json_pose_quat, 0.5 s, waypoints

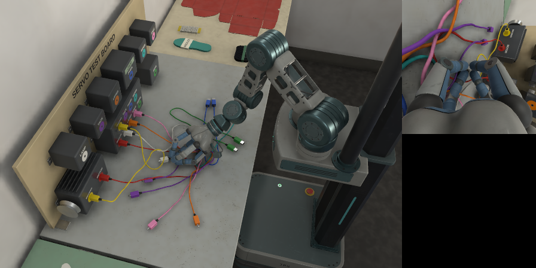R 497 218 846, 67 52 -53, 73 -33 60, 12, tips 0 -15 157, 15 0 157, 0 15 158, -15 0 157. Base. Camera 223 992 1932, 15 -63 -76, -97 -24 1
{"arm": {"position": [0.497, 0.218, 0.846], "rotation": [0.033, 0.655, 0.580, 0.484], "gripper": 0.012, "thumb": [0.000, -0.015, 0.157], "index": [0.015, 0.000, 0.157], "middle": [0.000, 0.015, 0.158], "ring": [-0.015, 0.000, 0.157]}, "base": [0.000, 0.000, 0.000]}

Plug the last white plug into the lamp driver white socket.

{"arm": {"position": [0.513, 0.210, 0.853], "rotation": [0.057, 0.689, 0.539, 0.482], "gripper": 0.041, "thumb": [0.000, -0.031, 0.157], "index": [0.031, 0.000, 0.157], "middle": [0.000, 0.031, 0.158], "ring": [-0.043, 0.000, 0.157]}}
